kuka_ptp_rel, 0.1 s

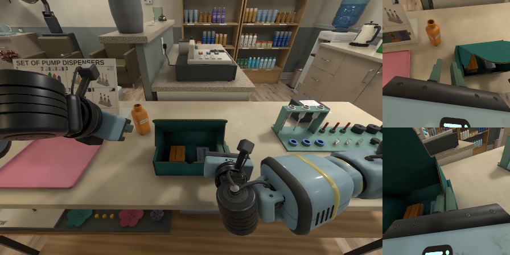R joints 118 28 -105 127 0 -100 107, 557 -91 899, 97 -4 -22, -5 -100 -5, 2. L joints 137 51 -88 131 60 -80 62, 534 178 988, 72 -9 -69, -28 -94 -16, 22. Torso joints 314. Base. Camera 228 1 1227, 78 0 -62, 0 -100 0

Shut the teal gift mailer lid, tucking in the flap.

R: GRIP(0.2)
L: PTP_REL {A1 1.21, A2 -0.33, A3 0.83, A4 -2.74, A5 3.89, A6 0.25, A7 -6.59}
L: GRIP(24.9)
